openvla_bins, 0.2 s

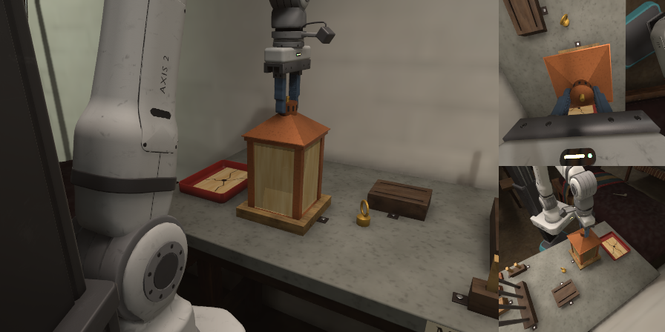R 82 -132 784, 1 93 36, -61 29 -74, 41. Camera 1137, -1 -93 -36

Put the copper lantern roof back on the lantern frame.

128 129 128 128 128 128 130
